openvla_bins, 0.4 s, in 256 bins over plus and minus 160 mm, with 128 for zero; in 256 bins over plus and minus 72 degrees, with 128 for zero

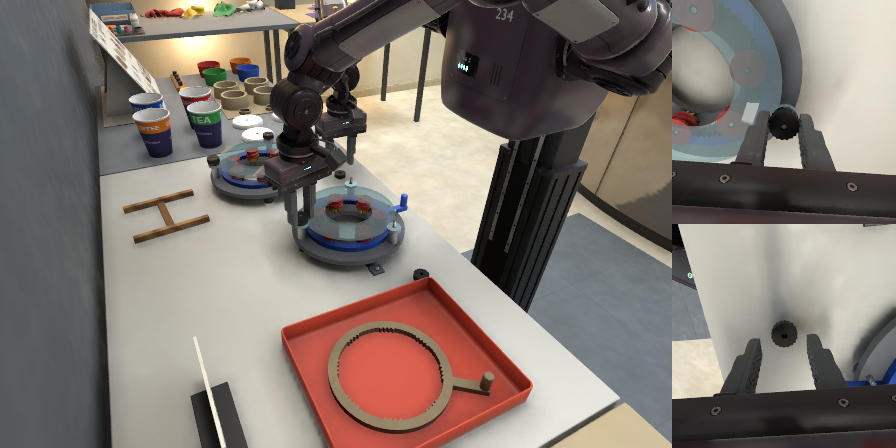R 11 -153 1011, -1 81 59, -90 25 -36, 42. L -64 -17 764, -1 81 59, -74 38 -55, 27. Base. Camera 519, 1 -81 -59

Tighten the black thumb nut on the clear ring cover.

128 128 128 128 128 128 97 128 128 128 127 192 174 20 128 128 128
